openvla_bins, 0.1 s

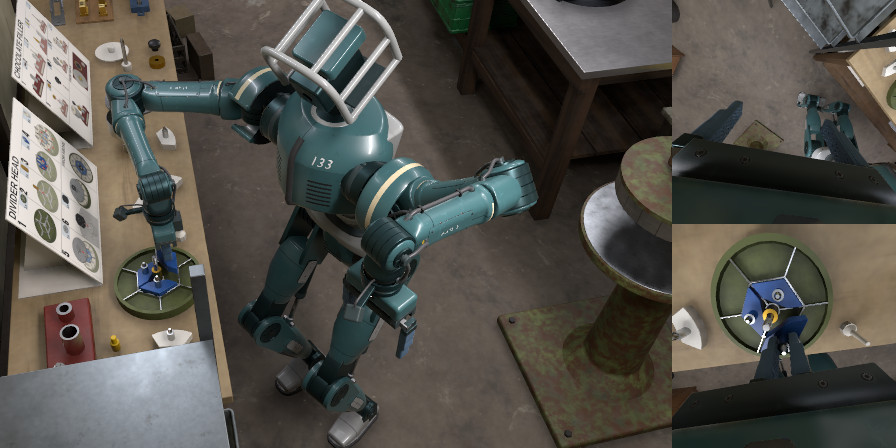R -394 65 1731, -5 68 73, -31 -71 64, 15. L 65 171 1229, -5 68 73, -69 -55 47, 110. Base. Camera 1426, 4 -68 -73

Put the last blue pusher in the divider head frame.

127 133 133 128 129 129 0 128 128 128 128 128 128 255 128 128 128
